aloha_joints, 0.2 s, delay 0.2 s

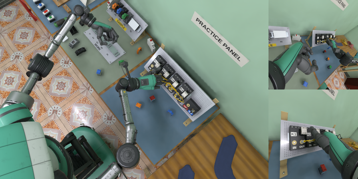R joints 96 4 -98 65 24 -81 118, 713 11 127, 54 2 -84, 67 -61 42, 0, tips 65 96 80, 22 55 82, 5 55 84, -12 51 79, -29 49 69. L joints 79 39 -30 47 102 -93 14, 622 272 238, -37 -80 -47, -93 29 23, 12, tips 18 -28 106, 18 -66 108, 6 -44 74, -10 -40 66, -22 -39 60. Torso joints 216. Base. Camera 382 -212 1125, 19 23 -95, 76 -64 0
[1.382, 0.683, -0.523, 0.814, 1.778, -1.621, 0.251, 0.12, 0.018, -0.028, 0.106, 0.018, -0.066, 0.108, 0.006, -0.044, 0.074, -0.010, -0.040, 0.066, -0.022, -0.039, 0.060, 1.675, 0.070, -1.705, 1.142, 0.426, -1.421, 2.060, 0.00, 0.065, 0.096, 0.080, 0.022, 0.055, 0.082, 0.005, 0.055, 0.084, -0.012, 0.051, 0.079, -0.029, 0.049, 0.069, 0.216, 0.000, 0.000, 0.000]

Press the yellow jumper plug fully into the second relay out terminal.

[1.383, 0.681, -0.524, 0.807, 1.777, -1.621, 0.247, 0.12, 0.018, -0.028, 0.106, 0.018, -0.066, 0.108, 0.006, -0.044, 0.073, -0.010, -0.040, 0.066, -0.021, -0.039, 0.060, 1.643, 0.177, -1.706, 1.377, 0.303, -1.533, 2.286, 0.00, 0.064, 0.096, 0.080, 0.022, 0.055, 0.081, 0.005, 0.055, 0.084, -0.012, 0.052, 0.079, -0.029, 0.049, 0.069, 0.217, 0.000, 0.000, 0.000]
